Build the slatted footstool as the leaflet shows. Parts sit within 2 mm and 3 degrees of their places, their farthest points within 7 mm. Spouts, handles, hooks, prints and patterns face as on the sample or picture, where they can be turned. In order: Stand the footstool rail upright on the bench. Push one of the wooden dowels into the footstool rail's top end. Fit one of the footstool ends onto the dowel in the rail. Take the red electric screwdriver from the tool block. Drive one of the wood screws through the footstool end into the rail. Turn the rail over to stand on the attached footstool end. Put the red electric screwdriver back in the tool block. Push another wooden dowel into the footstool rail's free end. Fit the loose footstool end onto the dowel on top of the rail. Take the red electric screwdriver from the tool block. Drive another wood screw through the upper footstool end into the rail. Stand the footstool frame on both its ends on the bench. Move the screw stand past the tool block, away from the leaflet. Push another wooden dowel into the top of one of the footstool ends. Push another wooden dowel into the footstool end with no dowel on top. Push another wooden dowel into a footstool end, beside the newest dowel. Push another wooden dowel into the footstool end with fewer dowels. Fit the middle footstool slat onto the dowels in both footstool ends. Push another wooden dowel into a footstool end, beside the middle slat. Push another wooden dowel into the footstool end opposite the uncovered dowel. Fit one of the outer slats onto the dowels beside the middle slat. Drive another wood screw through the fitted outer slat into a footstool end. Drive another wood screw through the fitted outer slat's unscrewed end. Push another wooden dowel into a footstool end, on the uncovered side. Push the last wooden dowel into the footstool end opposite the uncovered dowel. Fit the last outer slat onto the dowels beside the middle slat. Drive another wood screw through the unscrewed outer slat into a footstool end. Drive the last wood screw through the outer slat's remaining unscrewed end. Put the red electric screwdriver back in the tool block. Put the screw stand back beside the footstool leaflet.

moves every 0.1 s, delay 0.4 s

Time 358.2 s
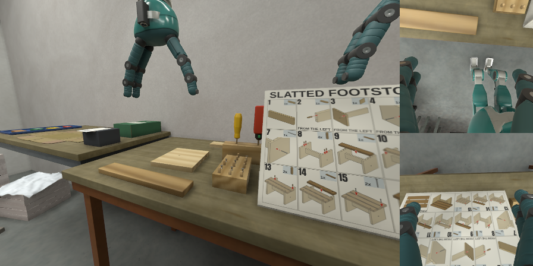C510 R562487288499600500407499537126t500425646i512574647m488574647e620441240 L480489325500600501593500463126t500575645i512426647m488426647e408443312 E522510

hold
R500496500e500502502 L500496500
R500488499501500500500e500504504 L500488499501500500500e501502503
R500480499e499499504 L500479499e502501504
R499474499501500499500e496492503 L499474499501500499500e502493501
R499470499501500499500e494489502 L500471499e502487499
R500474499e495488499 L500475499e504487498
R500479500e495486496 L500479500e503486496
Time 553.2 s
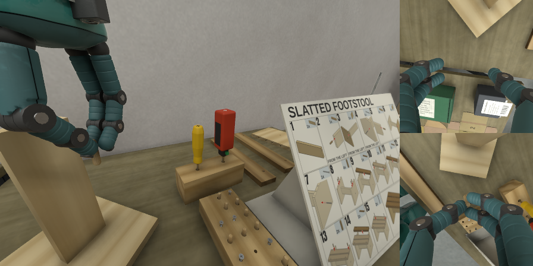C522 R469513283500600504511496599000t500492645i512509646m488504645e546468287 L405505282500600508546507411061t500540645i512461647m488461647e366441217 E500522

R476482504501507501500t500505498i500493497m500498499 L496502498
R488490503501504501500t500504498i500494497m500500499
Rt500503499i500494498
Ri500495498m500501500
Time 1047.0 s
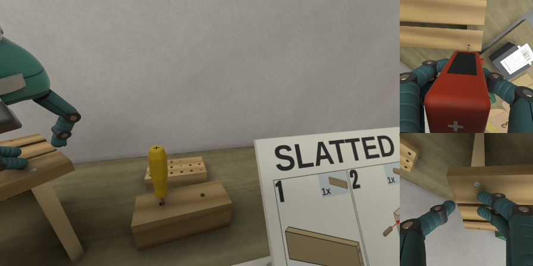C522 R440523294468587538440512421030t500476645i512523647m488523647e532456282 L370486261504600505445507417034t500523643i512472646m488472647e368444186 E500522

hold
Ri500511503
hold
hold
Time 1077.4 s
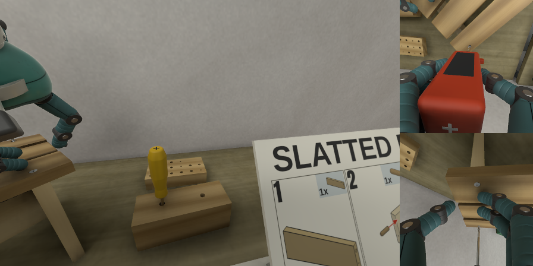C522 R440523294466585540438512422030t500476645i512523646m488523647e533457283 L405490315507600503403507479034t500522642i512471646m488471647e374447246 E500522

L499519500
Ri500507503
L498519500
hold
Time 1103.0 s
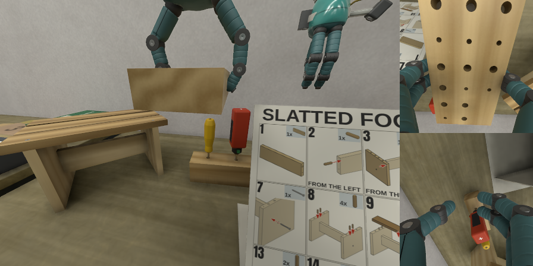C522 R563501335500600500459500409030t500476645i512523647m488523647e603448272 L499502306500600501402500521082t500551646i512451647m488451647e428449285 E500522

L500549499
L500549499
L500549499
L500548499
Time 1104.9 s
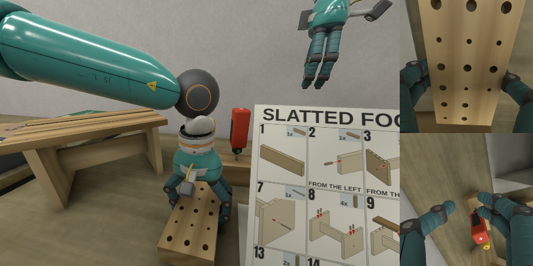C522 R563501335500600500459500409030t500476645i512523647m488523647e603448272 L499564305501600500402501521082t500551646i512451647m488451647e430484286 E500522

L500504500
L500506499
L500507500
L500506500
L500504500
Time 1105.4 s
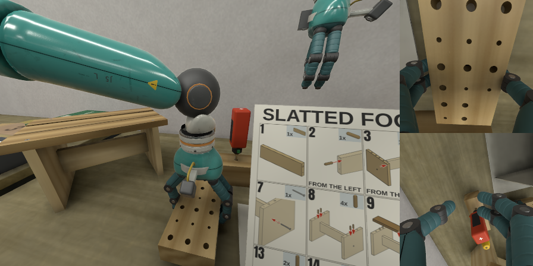C522 R563501335500600500459500409030t500476645i512523647m488523647e603448272 L500564305501600500402501521082t500551646i512451647m488451647e431484286 E500522

hold
hold
L500499499
hold
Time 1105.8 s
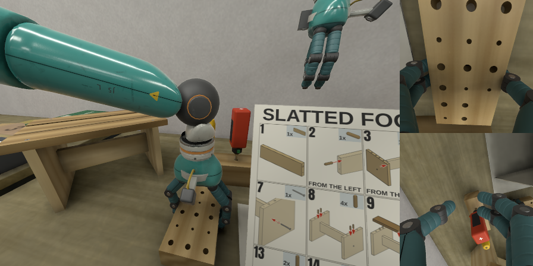C522 R563501335500600500459500409030t500476645i512523647m488523647e603448272 L499568305501600500402501521082t500551646i512451647m488451647e431486286 E500522

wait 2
L500500500
L500502500
L500504500
L500504500
L499505500
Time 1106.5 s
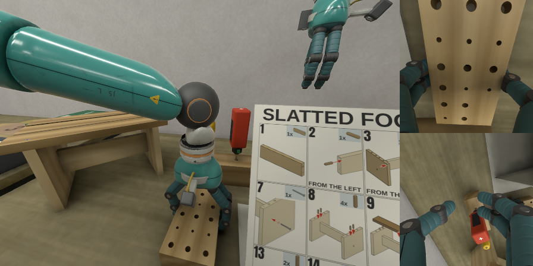C522 R563501335500600500459500409030t500476645i512523647m488523647e603448272 L499568305501600500402501521082t500551646i512451647m488451647e431486286 E500522

L499504500
hold
hold
hold
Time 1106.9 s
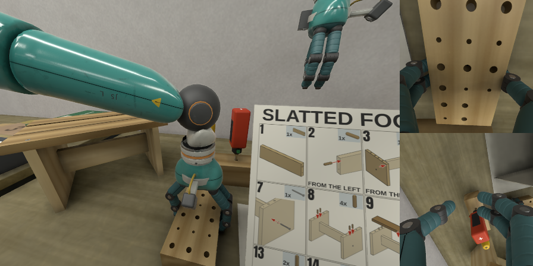C522 R563502335500600500459500409030t500476645i512523647m488523647e603448272 L500569305501600501402501522082t500551645i512451647m488451646e432487286 E500522

L500499500
hold
hold
hold
L500498500
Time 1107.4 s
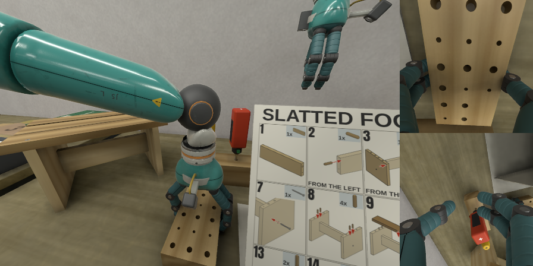C522 R563502335500600500459500409030t500476645i512523647m488523647e603448273 L500569305501600501402501522082t500551645i512451647m488451647e432487286 E500522

hold
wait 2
Lt500448485i500545490m500545490
L500500500t500474497i500522498m500522498
Lt500501500i500500501m500500501
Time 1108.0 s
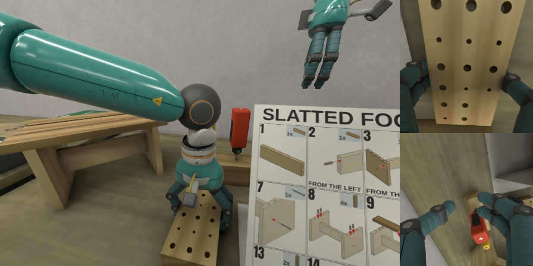C522 R563501335500600500459500409030t500476645i512523647m488523647e603448272 L500569305501600500402501521082t500551645i512451647m488451647e432487286 E500522

Lt500501500i500498500m500498500
Lt500502500i500497500m500497500
Lt500502500i500497500m500497500
Lt500508500i500491500m500492500
Lt500510500i500491500m500491500
Lt500506500i500494499m500494499
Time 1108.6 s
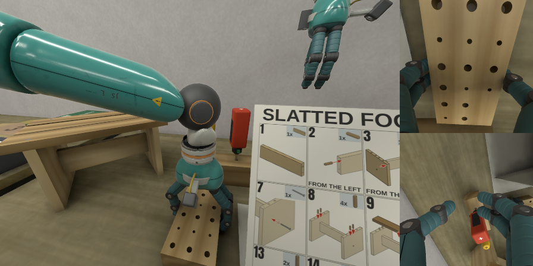C522 R563501335500600500459500409030t500476645i512523647m488523647e603448272 L500569305501600500402501521088t500554645i512448647m488448647e432487286 E500522

R500500500
hold
Lt500499500
hold
hold
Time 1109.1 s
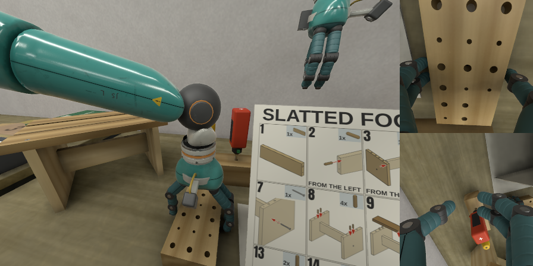C522 R563501335500600500459500409030t500476645i512523647m488523647e603448272 L500569305501600500402501521105t500562645i512440647m488440647e432487286 E500522

hold
L499499500
L498496500
L498488500
L499479500
L498469501
L495462502
L493464501
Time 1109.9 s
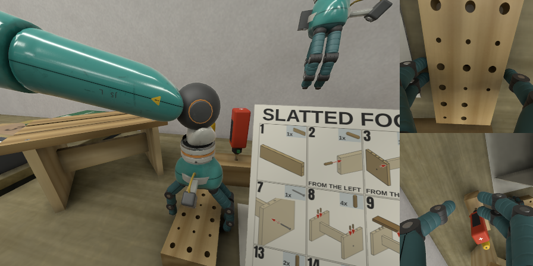C522 R563502335500600500459500409030t500476645i512523647m488523647e603448272 L500568305501600500402501521104t500561645i512440646m488440646e431486286 E500522

L493471501
L496484501
hold
hold
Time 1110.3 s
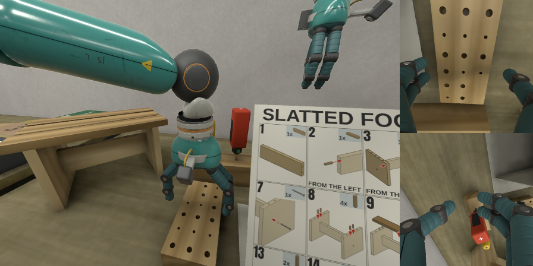C522 R563501335500600500459500409030t500476645i512523647m488523647e603448272 L499558305501600501402501521104t500561645i512440646m488440646e428479287 E500522

L500500500
hold
hold
hold
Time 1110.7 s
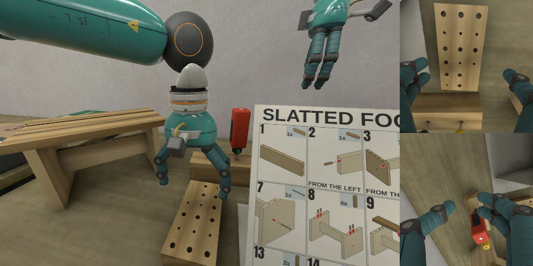C522 R563502335500600500459500409030t500476645i512523647m488523647e603448272 L497548306501600500402501521104t500561645i512440646m488440646e426475287 E500522

hold
hold
hold
hold
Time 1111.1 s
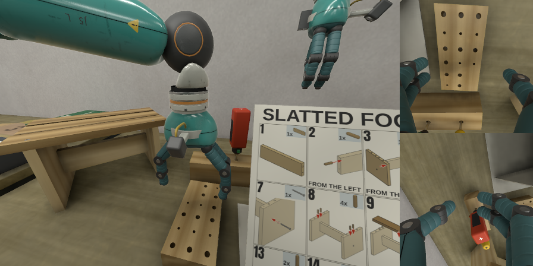C522 R563501335500600500459500409030t500476645i512523647m488523647e603448272 L497548306501600500402501521104t500561645i512440646m488440646e426475287 E500522

hold
hold
hold
hold
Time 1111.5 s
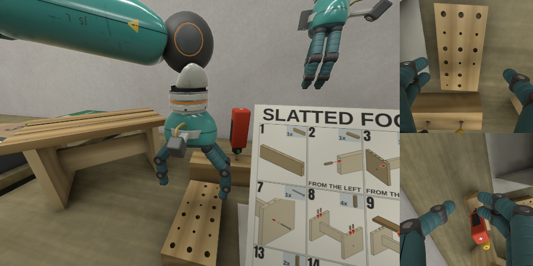C522 R563501335500600500459500409030t500476645i512523647m488523647e603448272 L496548306501600500402501521104t500561645i512440646m488440646e426475287 E500522

done
